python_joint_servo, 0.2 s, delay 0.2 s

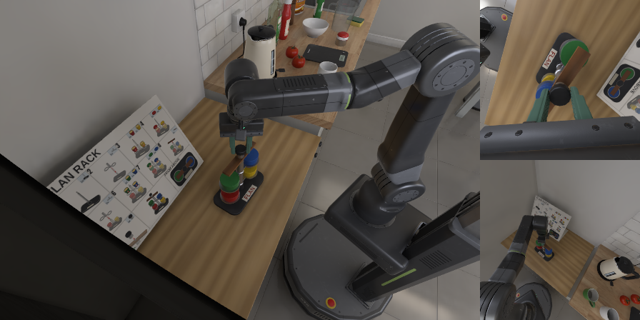R joints -52 26 69 0 86 -90, 417 352 220, 0 0 -100, 62 79 0, 32. Torso joints 370. Camera 76 671 757, 45 -42 -78, -67 -74 2
arm.servo_j([-0.909, 0.445, 1.197, 0.000, 1.502, -1.567])
arm.gripper.move(0.032)
torso.move(0.370)

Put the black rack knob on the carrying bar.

arm.servo_j([-0.910, 0.442, 1.201, -0.003, 1.502, -0.693])
arm.gripper.move(0.022)
